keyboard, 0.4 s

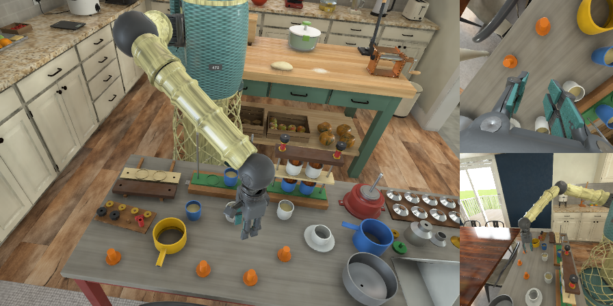R 95 678 453, 0 100 2, -35 -1 94, 40. Camera 1674, 5 66 75, 100 -7 0

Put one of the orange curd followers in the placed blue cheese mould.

> d19 f36 s70 e1
